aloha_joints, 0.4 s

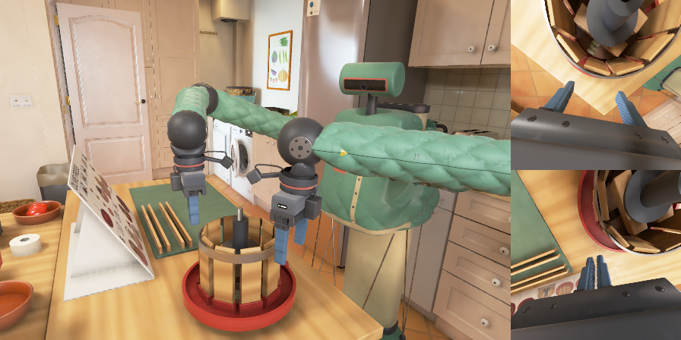R joints 112 18 -105 83 -66 83 -101, 839 56 156, -2 5 -100, 31 95 4, 6. L joints 112 54 -101 105 105 -91 -19, 755 293 162, 2 -5 -100, -94 -35 0, 76. Torso joints 546. Base. Camera 1150 674 476, -60 -75 -28, -79 62 2
[1.957, 0.946, -1.760, 1.841, 1.826, -1.582, -0.337, 0.69, 1.958, 0.319, -1.838, 1.456, -1.160, 1.441, -1.757, 0.06, 0.546, 0.000, 0.000, 0.000]

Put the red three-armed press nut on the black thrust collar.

[2.022, 1.055, -1.755, 1.886, 1.855, -1.660, -0.390, 0.69, 1.990, 0.470, -1.874, 1.634, -1.175, 1.418, -1.693, 0.45, 0.545, 0.000, 0.000, 0.000]
